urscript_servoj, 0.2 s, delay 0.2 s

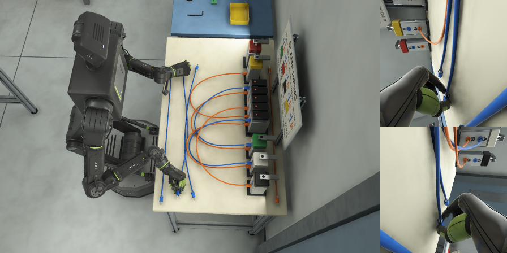R joints -14 38 -21 124 -33 -82 20, 354 -393 13, 4 -79 -62, 100 1 6, 2, tips 15 35 124, 16 59 125, 7 45 63, -10 42 56, -22 42 51. L joints -13 18 -25 123 -49 -85 8, 350 304 12, 3 79 -61, -100 1 -4, 3, tips 15 -32 124, 16 -57 125, 6 -43 73, -10 -41 65, -22 -39 59. Torso joints 452. Base. Camera 449 -786 1607, -3 42 -91, 100 4 -1
servoj([-0.2483, 0.6707, -0.3603, 2.1642, -0.5833, -1.4385, 0.3548]) # right
rq_move(250) # right
set_thumb([0.015, 0.035, 0.124]) # right
set_index([0.016, 0.059, 0.125]) # right
set_middle([0.007, 0.045, 0.063]) # right
set_ring([-0.010, 0.042, 0.056]) # right
set_little([-0.022, 0.042, 0.051]) # right
servoj([-0.2192, 0.3069, -0.4374, 2.1508, -0.8591, -1.4821, 0.1401]) # left
rq_move(248) # left
set_thumb([0.015, -0.032, 0.124]) # left
set_index([0.016, -0.057, 0.125]) # left
set_middle([0.006, -0.043, 0.073]) # left
set_ring([-0.010, -0.041, 0.065]) # left
set_little([-0.022, -0.039, 0.059]) # left
set_torso([0.452])
set_base([0.000, 0.000, 0.0000])

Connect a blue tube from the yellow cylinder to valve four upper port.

servoj([-0.2433, 0.6723, -0.3582, 2.1717, -0.5732, -1.4484, 0.3422]) # right
rq_move(255) # right
set_thumb([0.018, 0.053, 0.117]) # right
set_index([0.019, 0.041, 0.118]) # right
set_middle([0.007, 0.044, 0.064]) # right
set_ring([-0.010, 0.043, 0.056]) # right
set_little([-0.021, 0.042, 0.051]) # right
servoj([-0.2163, 0.3053, -0.4355, 2.1615, -0.8528, -1.4906, 0.1276]) # left
rq_move(255) # left
set_thumb([0.016, -0.042, 0.122]) # left
set_index([0.017, -0.049, 0.123]) # left
set_middle([0.006, -0.043, 0.069]) # left
set_ring([-0.010, -0.041, 0.061]) # left
set_little([-0.021, -0.040, 0.055]) # left
set_base([0.000, 0.000, -0.0001])
